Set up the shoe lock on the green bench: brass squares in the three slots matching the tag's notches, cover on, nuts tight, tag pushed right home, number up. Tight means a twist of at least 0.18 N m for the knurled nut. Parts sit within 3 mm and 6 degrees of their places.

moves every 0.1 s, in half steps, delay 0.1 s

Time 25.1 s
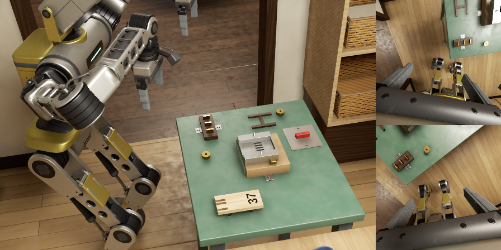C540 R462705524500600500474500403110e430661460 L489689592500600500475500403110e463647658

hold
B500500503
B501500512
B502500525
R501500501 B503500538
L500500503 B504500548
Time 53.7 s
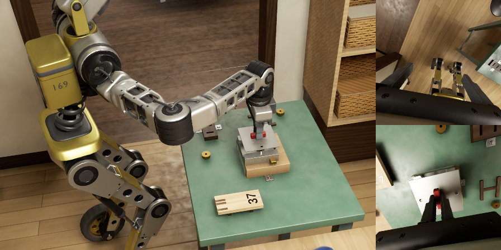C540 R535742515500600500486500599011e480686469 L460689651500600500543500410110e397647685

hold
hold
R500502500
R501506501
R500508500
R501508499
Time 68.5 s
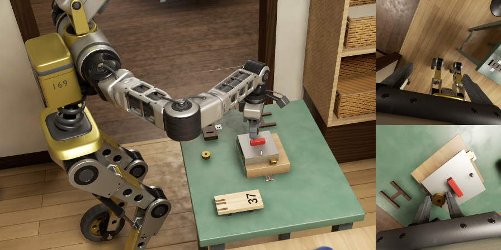C540 R533747526500600500483500402033e484687473 L460689651500600500543500410110e397646685

R500500500500388500500e499494501
R500500500500404500467
R500498500500480500500
R500500500500562500500
R500500500500604500500
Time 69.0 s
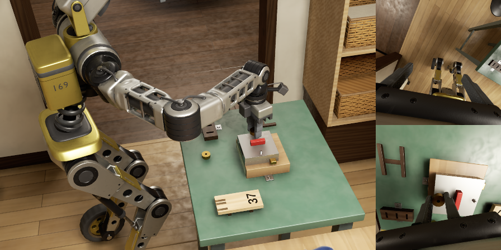C540 R533747525500600500539500408026e484686473 L460689651500600500543500410110e397647685

R500500500500612500500
R500500500500612500500
R500500500500610500500e500494500
R500500500500610500500
R499500501500610500500
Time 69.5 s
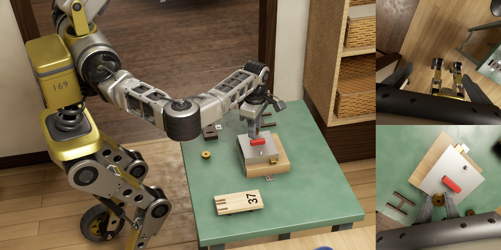C540 R533747525500600500442500419026e484687473 L460689651500600500543500410110e397647685

R500500503500612500500
R500500503500612500500
R501500501500610500500
R501500501500610500500e500496500
R501500501500612500500
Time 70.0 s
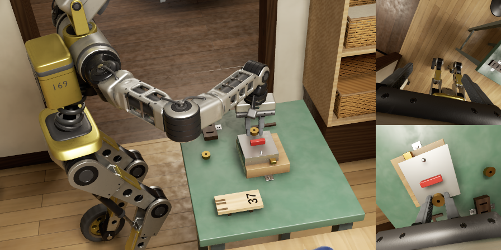C540 R533747525500600500400500508026e484687473 L460689651500600500543500410110e398647685

R501500501500612500500
R501500501500610500500
R503500503500610500500e499492501
R503500503500612500500
R503500503500612500500
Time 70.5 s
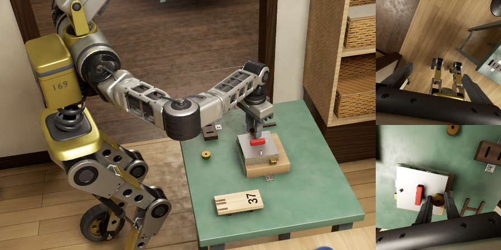C540 R533747525500600500455500589026e484686473 L460689651500600500543500410110e397647685

R503500500501610499500
R503500500500610497500
R503500500499612499500
R503500500500612500500e501494501
R503500500500610500500
